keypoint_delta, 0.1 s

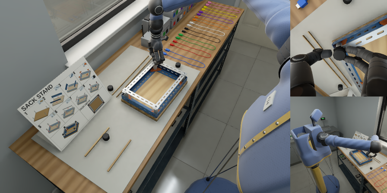R 48 880 1038, 0 100 0, 40 0 -92, 34, tips 0 -29 159, 15 28 160, -15 28 160. Base. Camera 987, -2 77 64, 100 2 0

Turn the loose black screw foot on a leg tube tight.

R499499500483500486520500512t500499499i500500500m500500500 B500500500
